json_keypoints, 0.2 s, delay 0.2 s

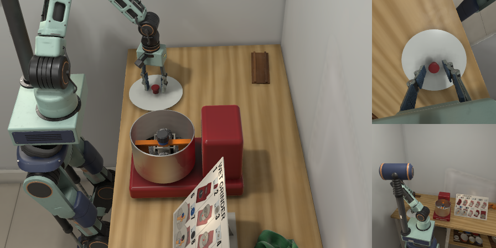R 335 242 41, 1 0 -100, -96 27 -1, 54. Base. Camera 476 -1382 1453, -1 71 -71, 100 -1 -3
{"arm": {"points": [334.7, 241.7, 161.2, 371.0, 231.8, 41.5, 300.0, 251.4, 41.0]}, "base": [0.0, 0.0, 0.000]}

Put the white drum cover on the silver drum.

{"arm": {"points": [336.7, 242.4, 161.5, 352.7, 237.6, 41.5, 320.3, 246.6, 41.5]}, "base": [0.0, 0.1, 0.000]}
